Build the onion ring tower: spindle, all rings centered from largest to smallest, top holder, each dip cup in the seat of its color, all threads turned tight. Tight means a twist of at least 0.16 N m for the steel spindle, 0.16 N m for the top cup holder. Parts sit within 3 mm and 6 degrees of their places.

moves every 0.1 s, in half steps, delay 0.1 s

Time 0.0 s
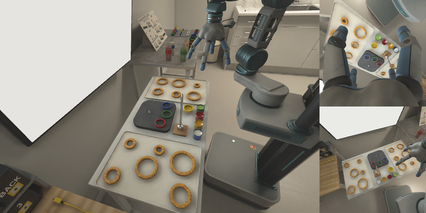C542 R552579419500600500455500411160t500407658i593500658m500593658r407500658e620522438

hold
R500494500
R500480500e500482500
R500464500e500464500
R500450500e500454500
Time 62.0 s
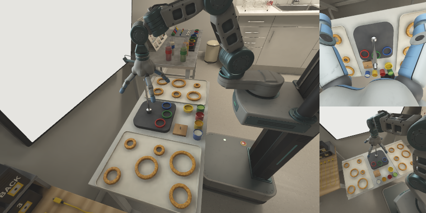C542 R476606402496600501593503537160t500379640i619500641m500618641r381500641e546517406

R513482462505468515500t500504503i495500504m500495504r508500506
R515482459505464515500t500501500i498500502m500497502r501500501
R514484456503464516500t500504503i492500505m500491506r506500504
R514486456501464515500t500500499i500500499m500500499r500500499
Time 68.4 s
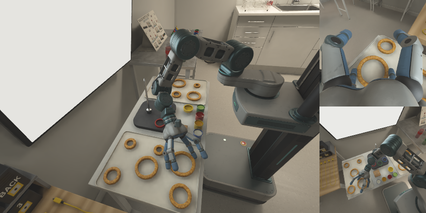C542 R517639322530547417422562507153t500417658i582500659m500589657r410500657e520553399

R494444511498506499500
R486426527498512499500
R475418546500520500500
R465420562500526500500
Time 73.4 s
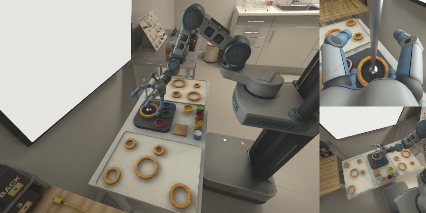C542 R471632401436547439475562574153t500417658i582500659m500589657r410500657e536541449

hold
R502500501
hold
R500500500
hold
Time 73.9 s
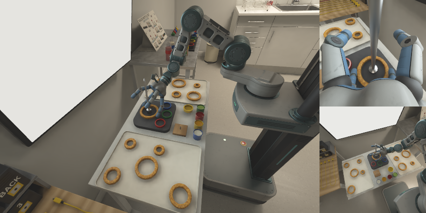C542 R471634401436547439475562574153t500417658i582500659m500589657r410500657e536542449

Rm500494502
Rt500497501i504500500m500497502r503500502
Rt500492500i509500499m500502501r499500501
Rt500490499i510500498m500504500r497500500
hold
Rm500502500r498500500
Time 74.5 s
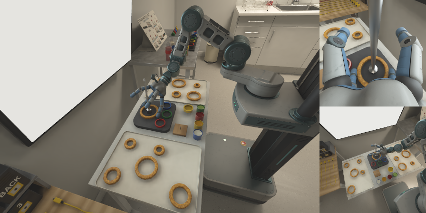C542 R471634401436547439475562574160t500409658i590500658m500592657r408500657e536542449

Ri502500500
hold
Rr498500499
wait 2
R502486501t500494497i505500497m500508496r491500496
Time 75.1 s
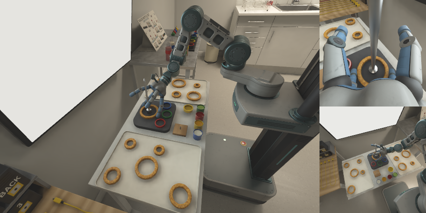C542 R471634401436547439475562574160t500406657i594500657m500593658r407500658e536542449

R503470503500502500500m500509495r490500495
R513466517500508500500t500495497i505500497m500506496r493500496
R526472535500512500500m500501499r499500499
R541476557500520500500
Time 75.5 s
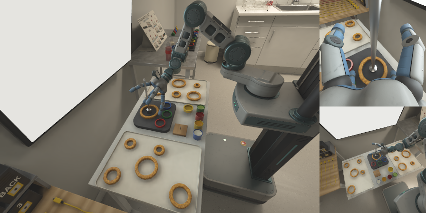C542 R473629404434547442478562575160t500400654i599500654m500601654r398500653e539537449

R554478575497526501500
R562480582497528501500
R563482586500530500500i498500501m500498501r503500501
R563486586500530500500t500502501i495500502m500495502r506500503e566478541
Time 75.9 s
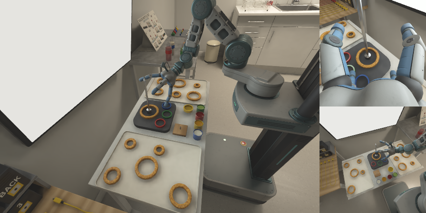C542 R484624420424547455492563578160t500400654i600500654m500600654r399500654e549532457

R563492586500530500500i498500501m500498501r502500501e572488541
R561498590500530500500i496500502m500496502r504500502e571494538
R562504588500530500500t500501501i501500500m500501500r499500500e571500534
R560510587500530500500t500501501i497500501m500497501r504500502e570506531
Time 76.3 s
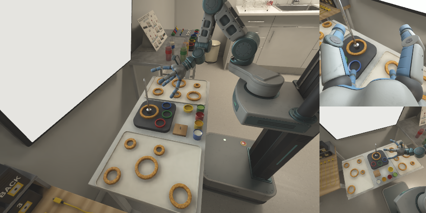C542 R497623439416547473510562577160t500402655i596500656m500596656r404500656e564529466

R562514588500530500500t500501501i501500500m500501500r499500500e570510531
R560514587500530500500e566510528
R560516587500530500500t500502501i501500500m500501500r501500500e570510523
R559516589501528498500t500501500r500500499e569506516
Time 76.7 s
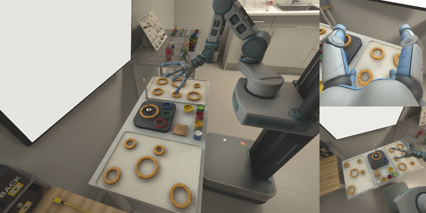C542 R510625458412547492527563573160t500403656i597500656m500597656r404500656e578531472

R560514587501528498500e567504514
R555514579500526500500r499500500e564508510
R547512570500524500500i499500500m500499500e548508509
R536508553500518500500
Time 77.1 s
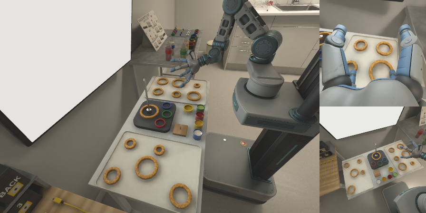C542 R522628476412547509540563567160t500404656i597500656m500597656r404500656e593533475

R523508536501512498500
R510504519500506500500r501500500
R504500506
hold
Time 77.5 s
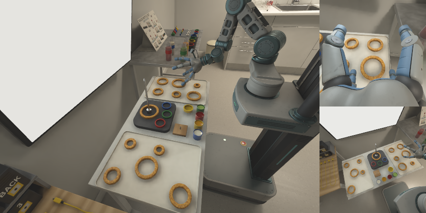C542 R526630482413547516545563563160t500404656i596500656m500596656r404500656e598534478

hold
hold
R489508500
R480516503501502498500
R473528505
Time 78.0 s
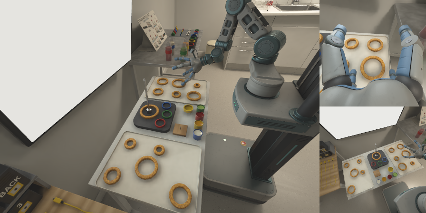C542 R526630482413547516545563563160t500404656i596500656m500596656r405500656e597534478

R473536503
R484534503
R493526502t500504502i496500502m500496502r504500502
R498516499t500510502i490500502m500490502r510500502
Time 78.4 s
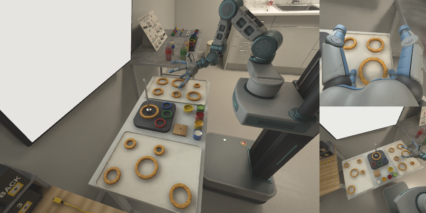C542 R521637483413547517546562563160t500404656i596500656m500596656r405500656e590540480

R500508500t500510501i490500501m500488501r513500501
R500506500t500512500i488500500m500488500r512500500
R500506500t500512500i489500500m500502500r498500500
Rt500512500i489500500
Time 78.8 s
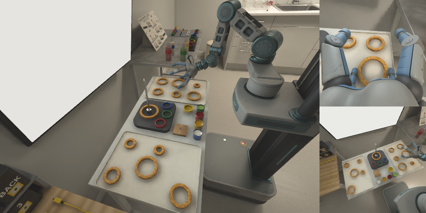C542 R521639483413547517546562563151t500416657i584500658m500587657r414500657e589542481

Rt500500501i499500500m500494501r506500501
Rt500497501i501500501m500492501r508500501
Rt500497500
hold
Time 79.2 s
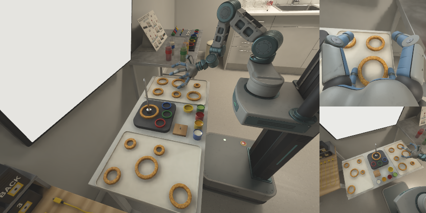C542 R521639484414547517546562563145t500422658i578500658m500586657r414500657e589543481

hold
R500482500
R498460495500498500500
R489436483499494502500
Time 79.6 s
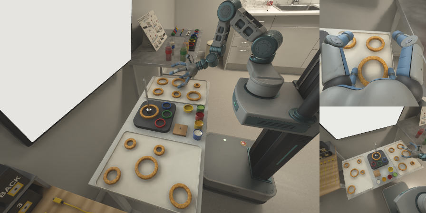C542 R521637483414547517546562563145t500422658i578500659m500586657r414500657e589541480

R478422467500490500500e516420450
R465418449500484500500e520420433
R456422433500478500500e526430422
R452428427500476500500e531446426
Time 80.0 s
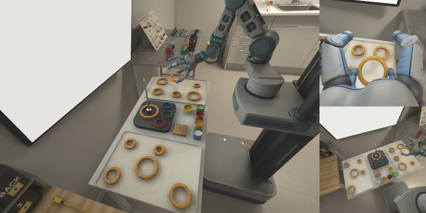C542 R515621475412547508540562567145t500422658i578500659m500586657r414500657e592527471

R452426427500478500500e534458434
R452426427500478500500e530464445
R452426427500476500500
R450426427500476500500
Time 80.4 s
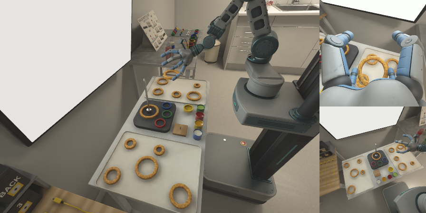C542 R505606459412547494528562573145t500422658i578500659m500586657r414500657e599517457

R452426427500476500500
R452424426500476500500
R452424427500476500500
R451426429500476500500
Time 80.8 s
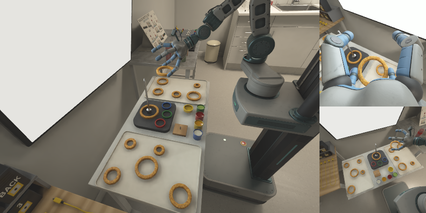C542 R495590444414547479516562577145t500422658i578500659m500586657r414500657e602512450

R451426429500476500500
R450430427499476502500
R447436422499474502500
R446452415500474500500
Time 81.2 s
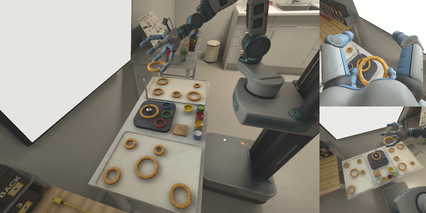C542 R484575428419547464502562578145t500422658i578500659m500586657r414500657e599511447

R445468410500474500500
R449488412499476502500
R455504418499478502500
R468512440499484502500e450520493
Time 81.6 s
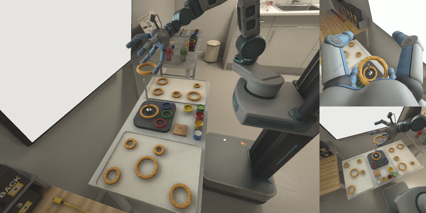C542 R473570409427547450488562577145t500422658i578500659m500586657r414500657e587512445

R481512459500490500500
R494506481500494500500
hold
hold
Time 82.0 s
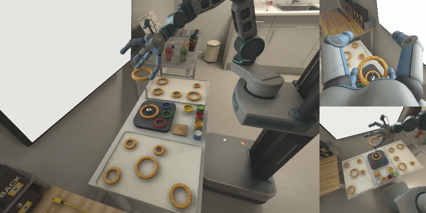C542 R470572401431548445482562576145t500422658i578500659m500586657r414500657e579515443

hold
hold
hold
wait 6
R500518500
